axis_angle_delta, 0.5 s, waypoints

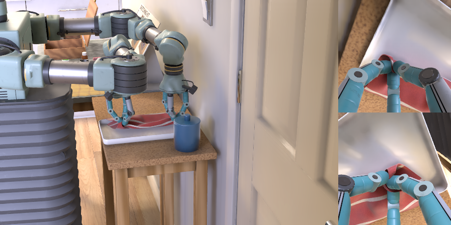R 381 -28 38, 0 1 -100, -58 81 0, 7, tips 0 -17 143, -1 -4 143, -12 5 143. L 555 -12 38, 0 1 -100, -42 -91 -1, 0, tips 0 5 147, 7 -7 148, -7 -6 143. Base. Camera 344 -1715 732, 11 92 -37, 99 -12 -1

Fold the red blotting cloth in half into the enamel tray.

right position: 0.6 -5.9 -1.4; rotation: -0.88 0.45 -0.12 0.2; gripper: 2.3; thumb: 0.0 2.1 -1.2; index: -2.9 -1.3 -2.9; middle: 3.1 -1.5 -2.4
left position: 0.6 -5.9 -1.4; rotation: -0.42 -0.90 -0.07 0.2; gripper: 3.9; thumb: 0.0 -3.1 -2.3; index: -3.8 2.5 -3.7; middle: 2.7 1.8 -2.5
base: 0.0 0.0 0.0
